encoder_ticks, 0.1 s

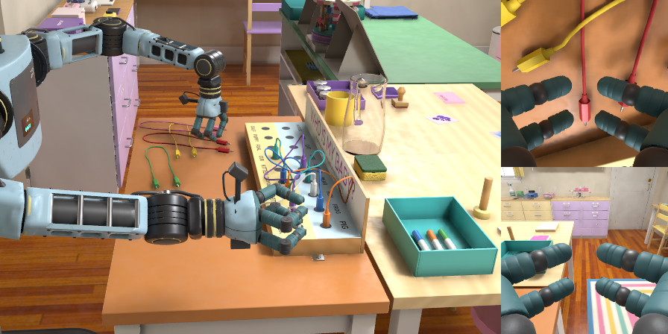R joints 110 83 -123 99 -42 -20 -137, 642 -458 226, 100 0 0, 0 -100 1, 19, tips 19 -18 109, 19 18 109, -19 18 109, -19 -18 109. L joints 91 58 -99 88 91 -82 -85, 516 325 28, 0 0 -100, 44 90 0, 19, tips 19 18 109, 19 -18 109, -19 -18 109, -19 18 109. Torso joints 566. Base. Camera 461 -1283 696, 9 90 -42, 100 -9 2
3296,2998,649,3174,1575,1816,490,19,19,-18,109,19,18,109,-19,18,109,-19,-18,109,3084,2705,920,3053,3080,1119,1076,19,19,18,109,19,-18,109,-19,-18,109,-19,18,109,566,0,0,2048

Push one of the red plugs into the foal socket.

3296,2998,648,3174,1576,1816,489,19,19,-18,110,19,17,109,-19,18,109,-19,-19,109,3055,2693,913,3037,3067,1151,1078,20,19,18,109,19,-17,109,-19,-18,109,-19,18,110,566,0,0,2048
